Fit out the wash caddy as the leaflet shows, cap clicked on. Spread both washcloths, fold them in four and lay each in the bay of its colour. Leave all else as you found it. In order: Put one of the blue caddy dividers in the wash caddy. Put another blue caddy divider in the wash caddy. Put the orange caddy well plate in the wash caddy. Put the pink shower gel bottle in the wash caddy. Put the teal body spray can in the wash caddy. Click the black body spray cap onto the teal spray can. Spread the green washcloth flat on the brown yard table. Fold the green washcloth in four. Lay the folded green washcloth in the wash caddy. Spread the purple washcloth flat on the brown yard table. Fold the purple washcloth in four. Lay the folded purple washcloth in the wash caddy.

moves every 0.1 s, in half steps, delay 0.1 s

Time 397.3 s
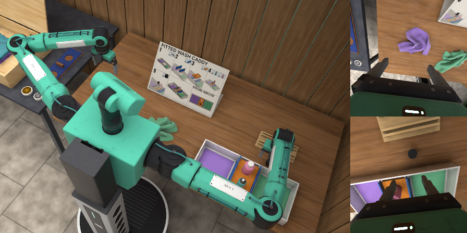C556 R640860431500600500588500452071e602796346 L434825541500600500588500453110e342784531

R547576535
R532568524
R516550509
R504530501
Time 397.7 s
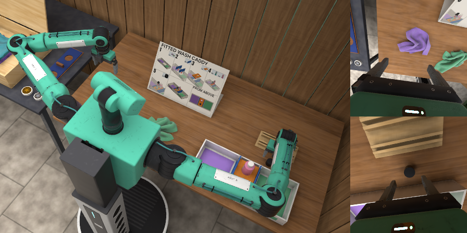C556 R650876438500600500588500452071e608800359 L434825541500600500588500453110e342784531

R498514496
hold
hold
hold
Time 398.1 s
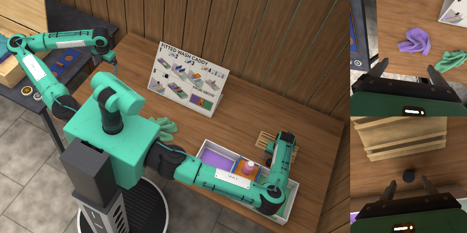C556 R650880439500600500588500452071e609801360 L434824541500600500588500453110e342784531

R500502500
R500508500
R497518500
R497526500
R499530499501500501500
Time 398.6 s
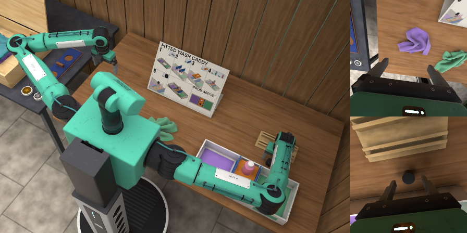C556 R651883439501600500588500452071e609801360 L434824541500600500588500453110e342784531

R500526500
R500520500
R499514499
hold
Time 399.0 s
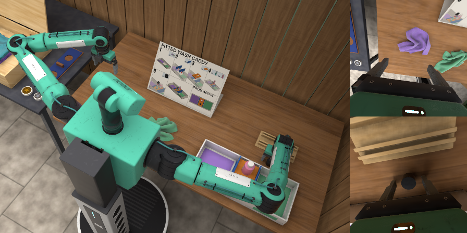C556 R651889439500600500588501452071e609802362 L434824541500600500588500453110e342784531

hold
R499496499500500500460
R499498499500500500460
R499498501500500500460
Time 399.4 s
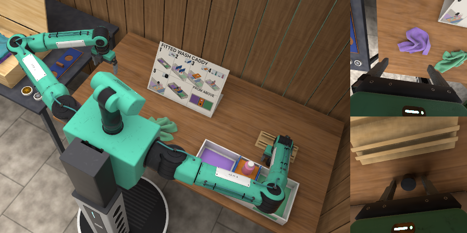C556 R651890439500600500588500452070e609803362 L434824541500600500588500453110e342784531

R497498500500500500460
R499496499500500500490
R499496499500500500490
R499498499500500500490
hold
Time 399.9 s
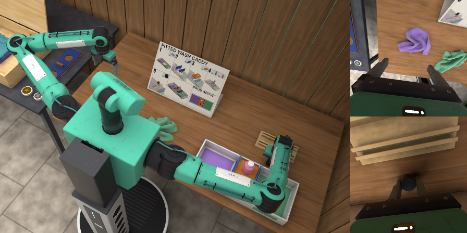C556 R651890439499600500588501452037e609803362 L434824541500600500588500453110e342784531

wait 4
R499482499
R496464499
R490442493
R481430485
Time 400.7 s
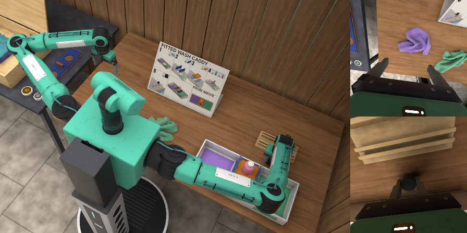C556 R651886439499600500588501452037e609802361 L434825541500600500588500453110e342784531

R464422472
R449420461
R442422454
R443428455e471488440
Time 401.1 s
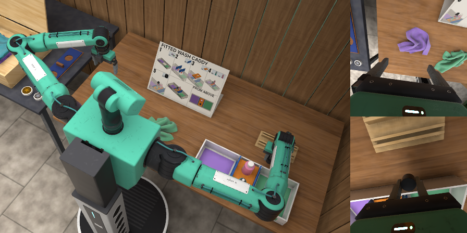C556 R644871434500600500588500452037e605798352 L434825541500600500588500453110e342784531

R445432457e470494444
R443432455e468496449
R439434454e464494448
R433440449500500500500
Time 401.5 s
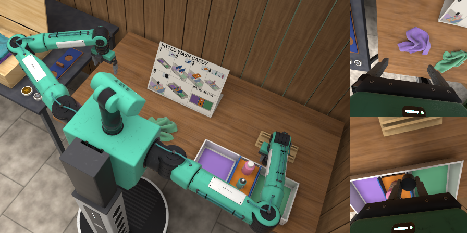C556 R633857425500600501588500452037e598795339 L434824541500600500588500453110e342784531

R432454447
R432470447
R429490445
R426506442e440498441
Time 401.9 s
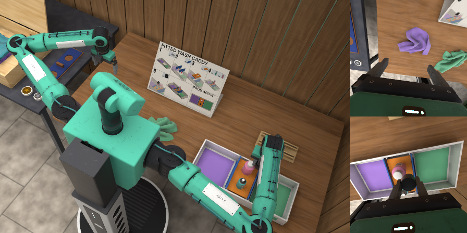C556 R619847414501600501588499452037e588794327 L434824541500600500588500453110e342784531

R430518446
R442524454
R465526473
R485520489
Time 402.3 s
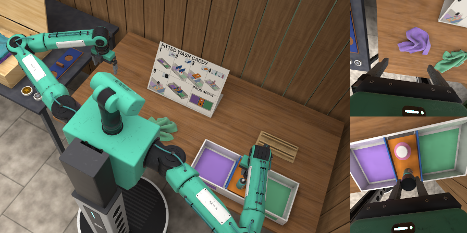C556 R605851403501600501588500452037e575792315 L433824541500600500588500453110e342784531

R499512499
hold
hold
hold
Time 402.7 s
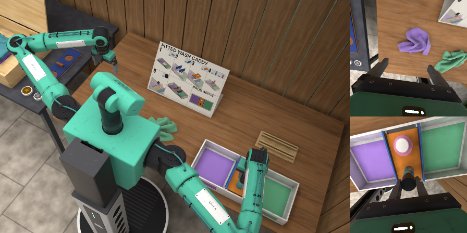C556 R604854402500600500588500452037e574792315 L434825541500600500588500453110e342784531

hold
R499502499
R499506499
R499510499
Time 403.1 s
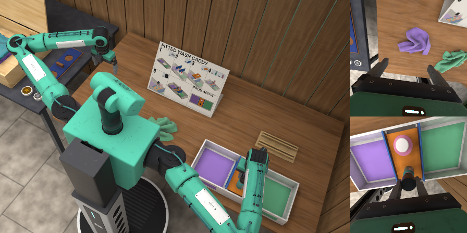C556 R604854402500600500588500452037e574792315 L434825541500600500588500453110e342784531

R499510499
R497510497
R498510496
R500510497
